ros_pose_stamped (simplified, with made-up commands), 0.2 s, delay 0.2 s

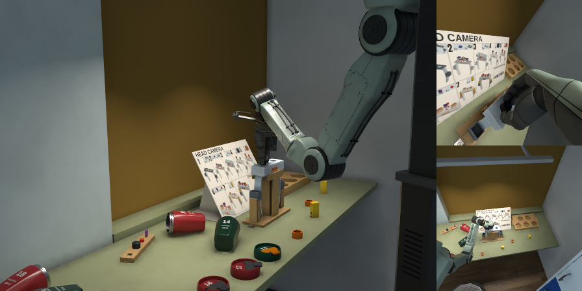R 682 -28 1024, -1 0 -100, 74 -67 0, 25, tips 19 33 148, 31 78 150, 8 78 149, -13 52 68. Base. Camera -663 826 1327, 89 -44 -16, -44 -90 -1
pose: {position: {x: 0.6820, y: -0.0281, z: 1.0238}, orientation: {x: 0.914, y: 0.406, z: -0.004, w: 0.001}}
gripper: {position: 0.0255}
thumb: {thumb_x: 0.0193, thumb_y: 0.0334, thumb_z: 0.1483}
index: {index_x: 0.0312, index_y: 0.0780, index_z: 0.1502}
middle: {middle_x: 0.0080, middle_y: 0.0779, middle_z: 0.1495}
ring: {ring_x: -0.0133, ring_y: 0.0517, ring_z: 0.0679}
base: {forward: 0.0000, left: 0.0000, turn_left: 0.000}

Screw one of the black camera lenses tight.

pose: {position: {x: 0.6832, y: -0.0275, z: 1.0229}, orientation: {x: 0.733, y: 0.681, z: -0.001, w: -0.002}}
gripper: {position: 0.0285}
thumb: {thumb_x: 0.0195, thumb_y: 0.0324, thumb_z: 0.1481}
index: {index_x: 0.0311, index_y: 0.0810, index_z: 0.1501}
middle: {middle_x: 0.0080, middle_y: 0.0805, middle_z: 0.1497}
ring: {ring_x: -0.0133, ring_y: 0.0507, ring_z: 0.0742}
base: {forward: 0.0001, left: 0.0000, turn_left: 0.000}
